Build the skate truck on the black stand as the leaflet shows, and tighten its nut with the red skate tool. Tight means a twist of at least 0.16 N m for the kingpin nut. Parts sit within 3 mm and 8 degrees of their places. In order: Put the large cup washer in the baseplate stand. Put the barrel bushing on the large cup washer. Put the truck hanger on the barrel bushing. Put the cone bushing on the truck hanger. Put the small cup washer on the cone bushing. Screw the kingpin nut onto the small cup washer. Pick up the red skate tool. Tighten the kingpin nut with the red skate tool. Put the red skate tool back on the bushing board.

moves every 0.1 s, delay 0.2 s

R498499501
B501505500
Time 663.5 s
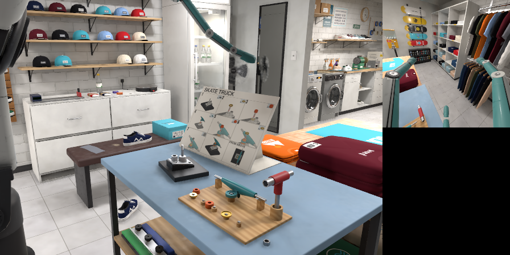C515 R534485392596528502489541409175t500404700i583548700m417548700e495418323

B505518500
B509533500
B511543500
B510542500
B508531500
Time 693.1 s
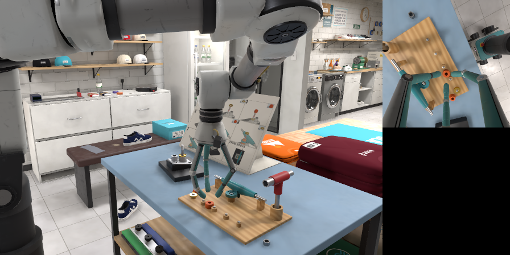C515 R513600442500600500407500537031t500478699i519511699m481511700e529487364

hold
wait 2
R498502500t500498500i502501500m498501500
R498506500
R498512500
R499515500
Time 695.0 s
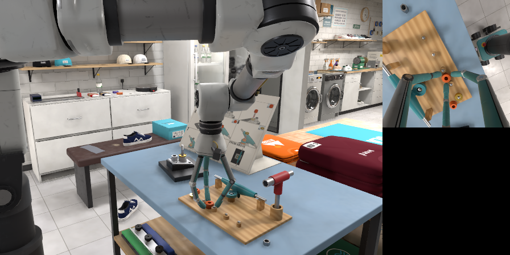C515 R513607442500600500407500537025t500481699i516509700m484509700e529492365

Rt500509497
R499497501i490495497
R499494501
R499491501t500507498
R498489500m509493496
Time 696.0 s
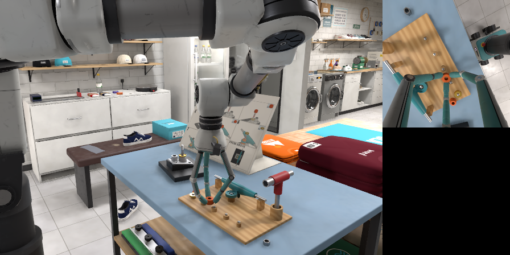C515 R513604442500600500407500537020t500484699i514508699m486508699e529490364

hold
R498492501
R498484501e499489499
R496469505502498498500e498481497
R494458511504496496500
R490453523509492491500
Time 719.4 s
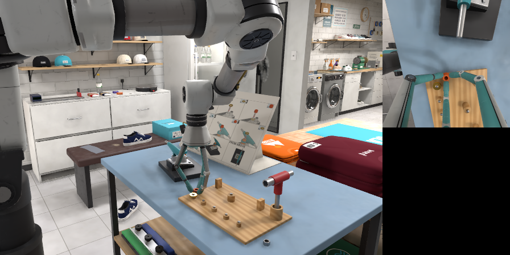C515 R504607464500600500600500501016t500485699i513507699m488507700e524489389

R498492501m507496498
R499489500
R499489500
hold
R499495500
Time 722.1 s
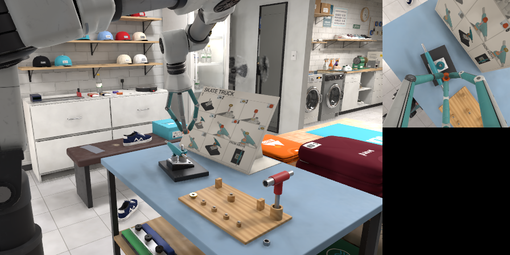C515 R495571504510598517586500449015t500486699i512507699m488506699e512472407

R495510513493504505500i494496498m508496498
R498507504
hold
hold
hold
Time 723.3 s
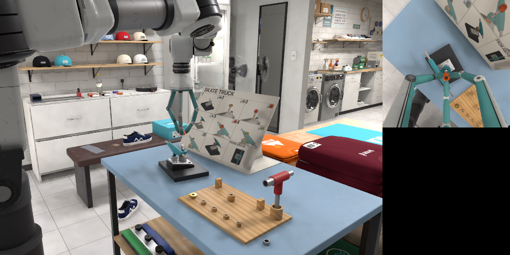C515 R492575511500600501581500442015t500486699i512507699m488507700e501483423

R499524499
R498520499
R498515500
R498513500
R499512500
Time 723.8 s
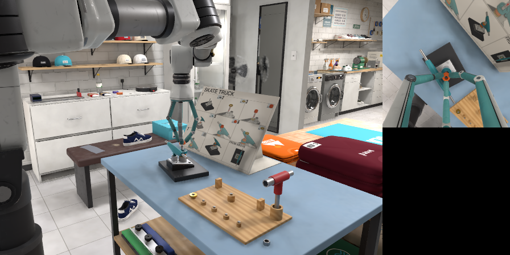C515 R492584511500600501582500442015t500486699i512507699m488507700e501488424

R499512500
R499511500
R499510500
hold
hold
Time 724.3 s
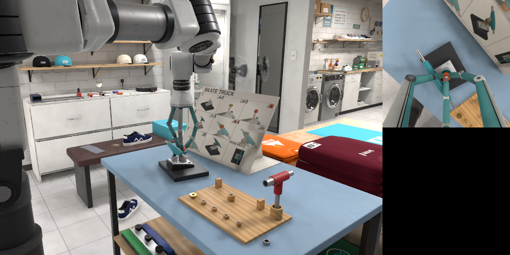C515 R492589511500600501582500442015t500486699i512507699m488507700e501491425

hold
R498500500t500504499i495497498m505497498
Rt500501500i498499500m502499500
Rt500499500i501500500m499500500
Rt500499500i501501500m499501500
Rt500498500i502501500m498501500
Rt500498500i502501500m498501500
Rt500498500i502501500m497501500
Rt500499500
Ri502501500
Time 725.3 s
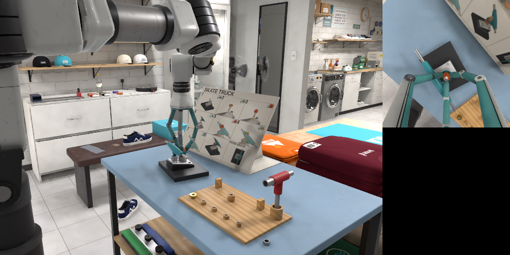C515 R492590511500600501582500442020t500483699i514508699m487508699e501492425

Rt500501500
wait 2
R499494500t500494500i507504501m494504500
R499486500i508505501m493505500
R499473498i506504500m494504500
R499463495502500499500t500498500i500501500m498501500
R501462486508500496500i498499500m501499500
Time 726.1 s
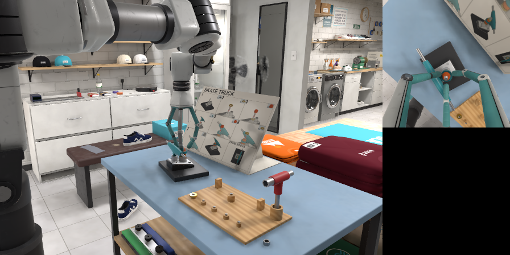C515 R492588511500600501582500442035t500477699i522512700m479512699e501492424

R502469476513500493500e528458459
R502480468518500491500
R501490463520500491500
R501499459520500491500
R501503455519500491500
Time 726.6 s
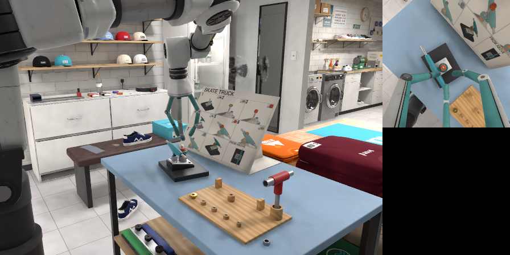C515 R494576504508598515582502442035t500476699i521512700m479512699e509478413

R502508447516500492500
R503511441511500494500
R505516439502500498500e515492457
R508520441494500501500e512500466
R509524448486500505500
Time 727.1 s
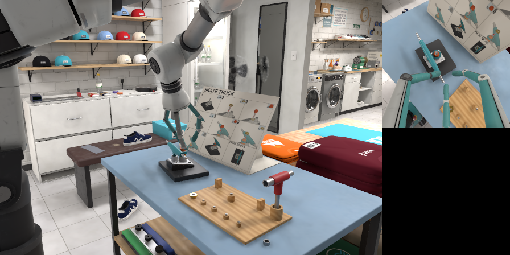C515 R497578485519590538582507443035t500476699i521512700m479512699e518466393

R508525456482500508500
R507526464480500511500
R506526468480500511500
R506528471481500511500
R505529475482500510500
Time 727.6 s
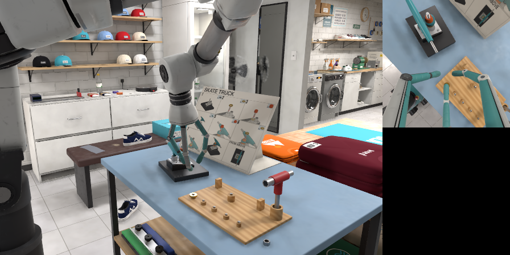C515 R500589465511597520582503442035t500476699i521512700m479512699e522469383

R503526482487500507500
R501522490
R499513496497500502500
hold
hold
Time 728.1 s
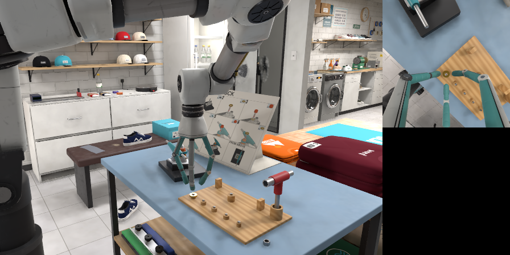C515 R502599455500600501582500442035t500476699i521512700m479512699e524479383

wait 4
R499503500
R499507500
R498513500
R498516501
R498516501
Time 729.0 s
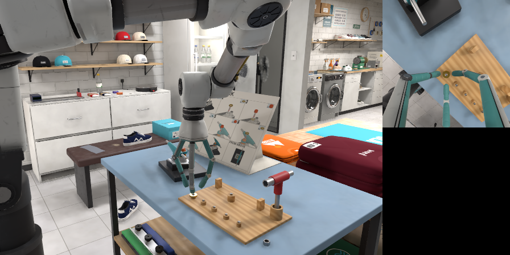C515 R502601455500600500581500442035t500476699i521512700m479512699e525481383

R499513500
R499507500
hold
hold
hold
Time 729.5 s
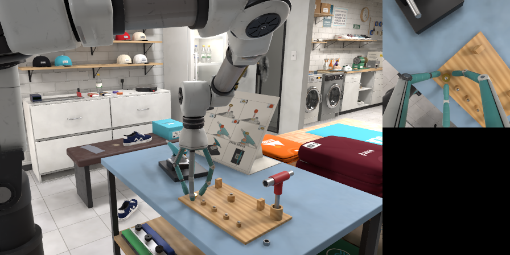C515 R502607455500600500581500442035t500476699i521512700m479512699e525485385

Rt500502500i497498500m502499500
Rt500504500i495497500m504498500
Rt500504500m504498500
Rt500504500i495497500m504498500
Rt500504500m504497500
Rt500501500i498499499m502499500
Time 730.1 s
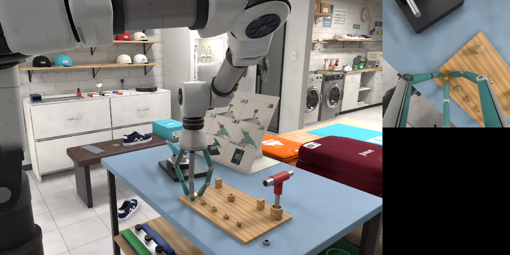C515 R502608455500600500581500442027t500480699i517510700m483510699e525485385

Rt500502500i497498499m503498499
Rt500503500i496497499m504498499
Rt500503499i496498499
R499497500
R499495500
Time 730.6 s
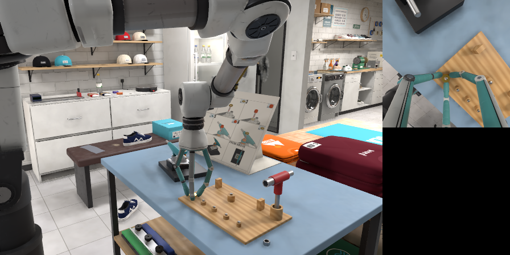C515 R502608455500600500581500442021t500482700i514508699m485509699e525485385

R499493500m503497499
R498493500i497498499
hold
hold
R499498501
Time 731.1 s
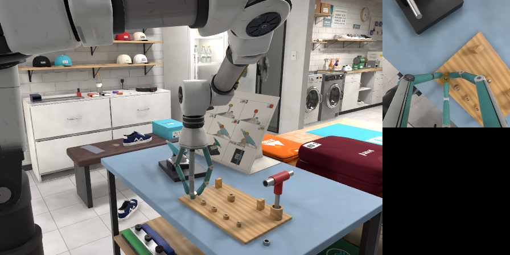C515 R502606455500600500581500442020t500482699i513508699m485508700e525484384

hold
hold
R499492500
R498484501500500499500
R498470504503500498500
R496458509506500496500
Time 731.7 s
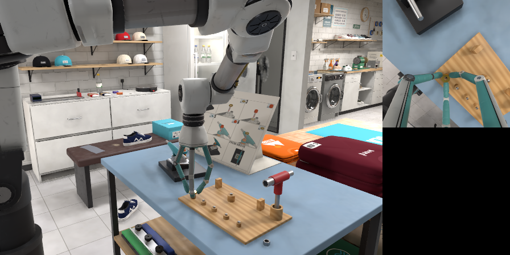C515 R502605455500600500581500442021t500482699i513508699m485508700e525484384

R494454517511500494500
R492455525516500491500
R490461530519500489500i498498499m504498498
R490466534520500488500
R488469541520500489500
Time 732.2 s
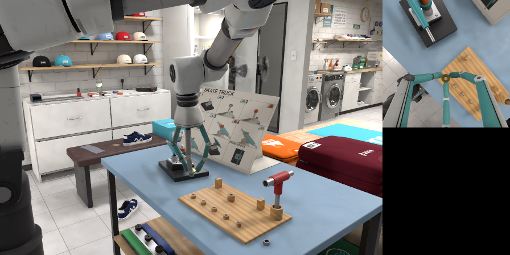C515 R501589462507599513581502442020t500482699i513508699m485508700e524474381

R488471549519500491500
R487474558513499495500
R488477564505499499500
R490482564495500504500
R492487561487500507500
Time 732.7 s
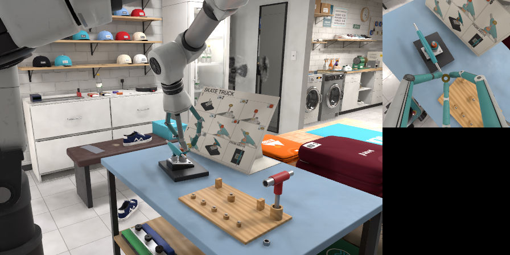C515 R498577482519591537582506443020t500482699i514507699m486508699e520465386

R493490554482500510500
R493493547480500511500
R493497542479500511500
R493501537480500510500
R494507528485500508500
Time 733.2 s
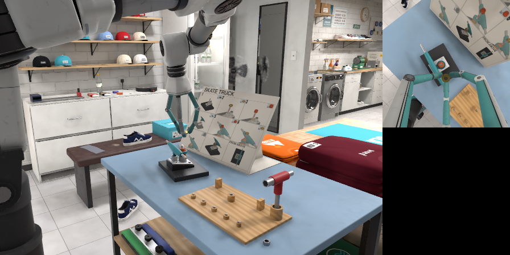C515 R494573503509598517581503442020t500482699i514507699m486508699e512473407

R495511517
R497509507497500502500
R499505502
Ri496499499m502498499
hold
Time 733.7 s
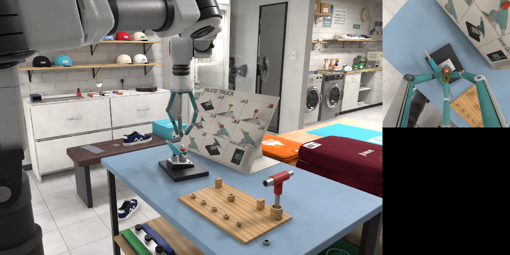C515 R492576511500600500581500442020t500482699i514507699m486508699e501484423

hold
hold
hold
R499503500
R499508500i498498499m504498499
R499516500
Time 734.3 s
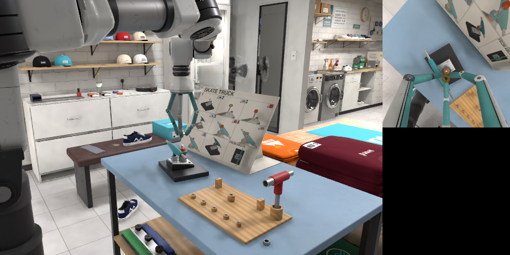C515 R492577511500600500581500442021t500482699i513508699m485508699e501484424

R500522500
R499522500
R499517500
R499509500
hold
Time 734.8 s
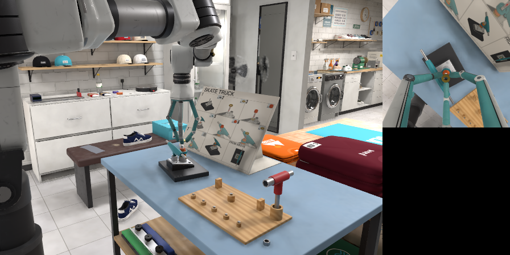C515 R493584511500600500581500442021t500482699i514508699m485509699e501488424

hold
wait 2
R498501500
R498502501
R498505501
R499506501m502498500
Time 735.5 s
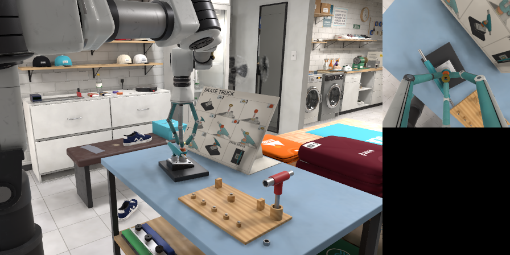C515 R493585511500600501581500442021t500482699i514508699m485509699e501490424

R499508500
R499509500
R498507500
hold
hold
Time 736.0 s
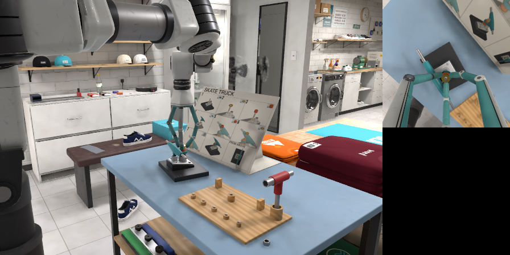C515 R493588511500600500581500442021t500483699i513508699m485509699e501491425

hold
hold
hold
Ri498499500
Rt500501500i499500500m501499500
Rt500499500i501500500m499500500
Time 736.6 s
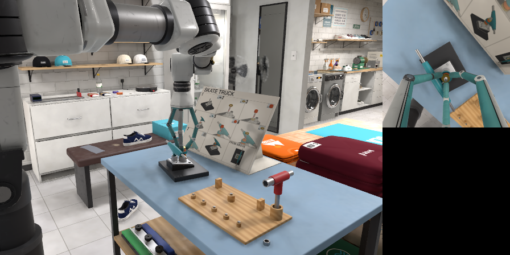C515 R493590511500600501581500442021t500483699i513508699m485509700e500492425

Rt500498500i501500500m499501500
Ri501501500m499501500
hold
Ri502501500m499501500
Ri502501500
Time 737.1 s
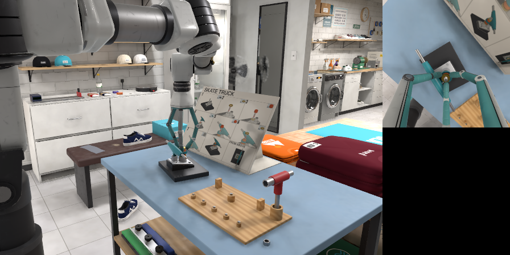C515 R493590511500600500581500442024t500481699i515508700m484509700e500492425

Ri502501500
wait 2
R499493500m500499500
R499485500
R499470499e501480497
R500458496501499499500
R504448488503497497500
